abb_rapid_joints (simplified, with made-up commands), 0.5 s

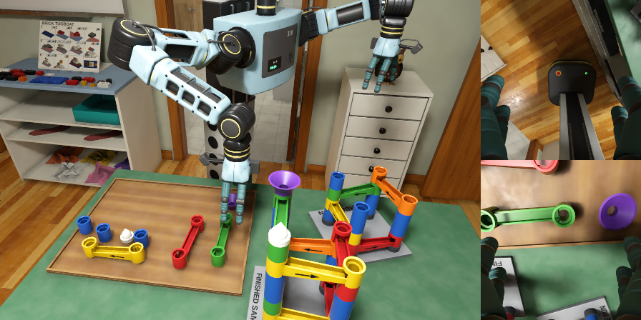R joints 40 112 -62 124 -87 65 78, 306 -448 117, 0 1 -100, -48 88 0, 112, tips 19 -71 128, 19 70 128, -19 70 129, -19 -70 129. L joints 111 36 -91 105 -71 97 -20, 423 102 305, 0 0 -100, 0 -100 0, 112, tips 19 66 131, 19 -66 131, -19 -66 131, -19 66 131. Torso joints 690. Base. Camera 714 -937 661, -53 65 -55, 77 64 1
T_ROB_R: MoveAbsJ [40.3,111.5,-61.7,124.4,-86.7,64.7,77.8], v10, fine, tool0;
T_ROB_R: g_MoveTo 111.7;
T_ROB_R: Set_thumb [18.6,-71.0,128.5];
T_ROB_R: Set_index [18.6,70.4,128.5];
T_ROB_R: Set_middle [-18.6,70.5,128.7];
T_ROB_R: Set_ring [-18.6,-70.5,128.9];
T_ROB_L: MoveAbsJ [110.7,36.4,-90.7,105.1,-70.8,96.7,-20.2], v10, fine, tool0;
T_ROB_L: g_MoveTo 111.7;
T_ROB_L: Set_thumb [18.6,66.1,131.0];
T_ROB_L: Set_index [18.6,-66.1,131.0];
T_ROB_L: Set_middle [-18.6,-66.1,131.0];
T_ROB_L: Set_ring [-18.6,66.1,131.0];
Set_torso [689.5];
Set_base [0.0,0.0,0.0];

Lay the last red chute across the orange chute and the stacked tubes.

T_ROB_R: MoveAbsJ [40.6,117.0,-76.1,112.5,-81.0,53.4,60.0], v300, fine, tool0;
T_ROB_R: Set_thumb [18.6,-82.0,120.6];
T_ROB_R: Set_index [18.6,82.3,120.7];
T_ROB_R: Set_middle [-18.6,82.3,120.7];
T_ROB_R: Set_ring [-18.6,-82.3,120.8];
T_ROB_L: MoveAbsJ [110.7,36.4,-90.8,105.1,-70.8,96.7,-20.2], v10, fine, tool0;
